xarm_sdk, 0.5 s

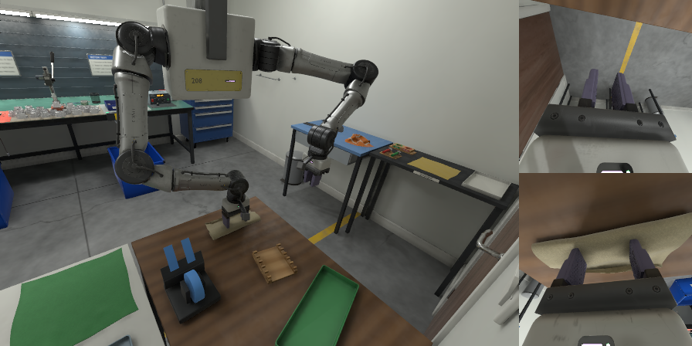R 284 12 29, 0 0 -100, 13 -99 0, 70. L 379 280 208, 0 0 -100, -99 -14 0, 25. Base. Camera 938 -286 644, -75 45 -48, 47 88 8
right.set_servo_cartesian([284.4, 11.9, 28.7, -179.9, 0.0, 7.3])
right.set_gripper_position(634)
left.set_servo_cartesian([379.2, 280.1, 208.2, -179.9, 0.1, -82.0])
left.set_gripper_position(225)
base.move(0.0, 0.0, 0.0)

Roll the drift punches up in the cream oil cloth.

right.set_servo_cartesian([336.4, 16.9, 26.3, -180.0, 0.1, 7.3])
left.set_servo_cartesian([379.2, 280.1, 208.4, -180.0, 0.1, -82.0])
base.move(-0.1, 0.0, 0.0)
